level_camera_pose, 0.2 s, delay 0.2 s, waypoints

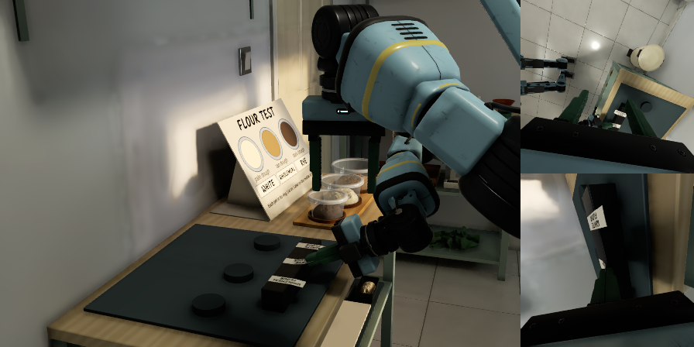R 93 505 1074, -84 43 33, 40 90 -16, 0. L 111 248 777, 0 100 0, -97 0 22, 66. Base. Camera 1370, -1 28 96, 100 3 0
R523626519416543533540590484000 L528562444500600500403500522066 B500500500

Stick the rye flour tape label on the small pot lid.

R523621519416544532541590484000 L528562444500600500402500521066
